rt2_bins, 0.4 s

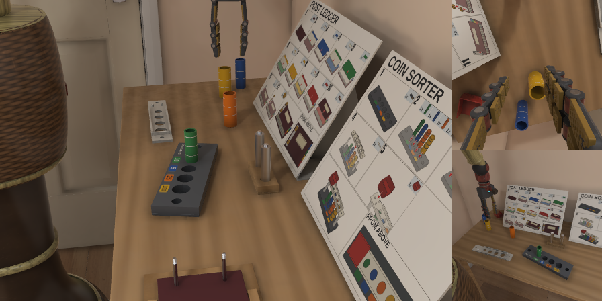R 606 -78 906, -1 0 -100, -85 52 1, 50. Base. Camera -9 -1383 1302, 38 82 -43, 90 -43 -3

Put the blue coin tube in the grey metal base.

0 172 185 117 128 128 128 159 128 128 128
